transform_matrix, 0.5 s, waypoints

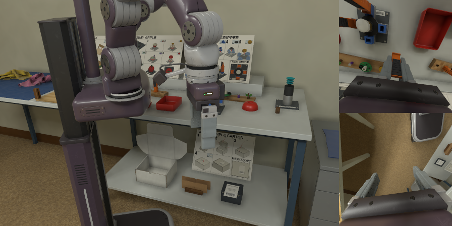R 238 -500 280, 0 0 -100, 0 100 0, 94. L 439 382 160, -1 1 -100, -85 53 2, 23. Base. Camera 102 -1018 557, 11 91 -39, 99 -14 -5
right matrix: -1.000 0.000 -0.002 0.238 0.000 1.000 0.000 -0.500 0.002 0.000 -1.000 0.280; gripper: 0.094
left matrix: -0.530 -0.848 -0.012 0.439 -0.848 0.530 0.010 0.382 -0.002 0.016 -1.000 0.160; gripper: 0.023
base: 0.000 0.000 0.000

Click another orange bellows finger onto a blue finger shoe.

right matrix: -1.000 0.000 -0.001 0.238 0.000 1.000 0.000 -0.500 0.001 0.000 -1.000 0.280
left matrix: -0.508 -0.861 -0.003 0.514 -0.861 0.508 0.004 0.311 -0.002 0.005 -1.000 0.135; gripper: 0.000
